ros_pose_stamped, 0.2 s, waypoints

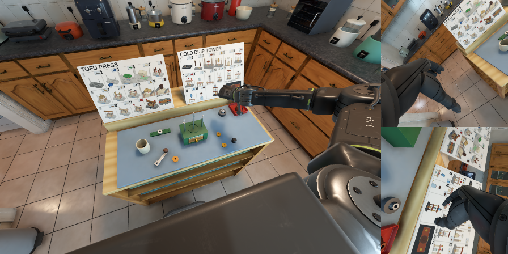R 599 -369 983, 59 -47 -65, 62 79 -1, 21, tips 13 16 105, 13 63 106, 5 36 62, -8 34 54, -18 32 48. L 326 487 1186, 0 0 -100, -100 0 0, 81, tips 13 10 103, 18 -89 104, 3 -89 105, -11 -90 102, -24 -88 86. Base. Head -17 54. Camera 121 -22 1465, 56 -17 -81, -29 -96 0
right_pose: {position: {x: 0.5989, y: -0.3692, z: 0.9831}, orientation: {x: 0.294, y: 0.859, z: -0.141, w: 0.394}}
right_gripper: {position: 0.0208}
right_thumb: {thumb_x: 0.0126, thumb_y: 0.0161, thumb_z: 0.1045}
right_index: {index_x: 0.0127, index_y: 0.0625, index_z: 0.1058}
right_middle: {middle_x: 0.0053, middle_y: 0.0365, middle_z: 0.0618}
right_ring: {ring_x: -0.0081, ring_y: 0.0336, ring_z: 0.0540}
right_little: {little_x: -0.0180, little_y: 0.0320, little_z: 0.0483}
left_pose: {position: {x: 0.3257, y: 0.4875, z: 1.1864}, orientation: {x: 0.707, y: -0.707, z: -0.001, w: 0.001}}
left_gripper: {position: 0.0806}
left_thumb: {thumb_x: 0.0126, thumb_y: 0.0103, thumb_z: 0.1033}
left_index: {index_x: 0.0178, index_y: -0.0890, index_z: 0.1043}
left_middle: {middle_x: 0.0034, middle_y: -0.0895, middle_z: 0.1053}
left_ring: {ring_x: -0.0106, ring_y: -0.0901, ring_z: 0.1021}
left_little: {little_x: -0.0237, little_y: -0.0878, little_z: 0.0858}
base: {forward: 0.0000, left: 0.0000, turn_left: 0.000}
head: {pan: -0.299, tilt: 0.949}

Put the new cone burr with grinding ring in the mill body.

right_pose: {position: {x: 0.5982, y: -0.3691, z: 0.9068}, orientation: {x: 0.371, y: 0.828, z: -0.172, w: 0.384}}
right_gripper: {position: 0.0221}
right_thumb: {thumb_x: 0.0124, thumb_y: 0.0155, thumb_z: 0.1045}
right_index: {index_x: 0.0122, index_y: 0.0636, index_z: 0.1054}
right_middle: {middle_x: 0.0053, middle_y: 0.0366, middle_z: 0.0620}
right_ring: {ring_x: -0.0081, ring_y: 0.0336, ring_z: 0.0548}
right_little: {little_x: -0.0180, little_y: 0.0322, little_z: 0.0490}
left_pose: {position: {x: 0.3255, y: 0.4879, z: 1.1863}, orientation: {x: 0.707, y: -0.707, z: 0.000, w: 0.001}}
base: {forward: 0.0001, left: 0.0000, turn_left: 0.000}
